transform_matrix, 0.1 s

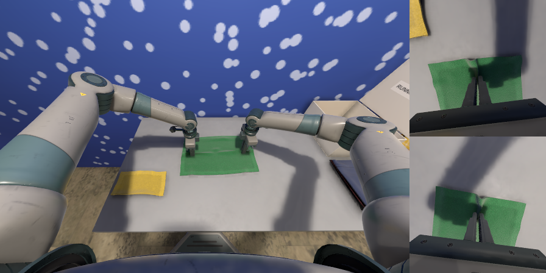R 608 -230 16, 0 0 -100, -100 -6 0, 7. L 591 73 16, 0 0 -100, 100 6 0, 6. Base. Head 0 49. Camera 133 -1 690, 66 0 -75, 0 -100 0
right matrix: 0.057 -0.998 0.000 0.608 -0.998 -0.057 0.002 -0.230 -0.002 0.000 -1.000 0.016; gripper: 0.007
left matrix: -0.057 0.998 0.002 0.591 0.998 0.057 -0.005 0.073 -0.005 0.001 -1.000 0.016; gripper: 0.006
base: 0.000 0.000 0.000
head: 0.002 0.850

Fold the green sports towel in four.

right matrix: 0.040 -0.999 -0.001 0.612 -0.999 -0.040 0.003 -0.231 -0.003 0.001 -1.000 0.028
left matrix: -0.039 0.999 0.000 0.596 0.999 0.039 -0.004 0.073 -0.004 0.000 -1.000 0.028; gripper: 0.007
head: 0.002 0.849
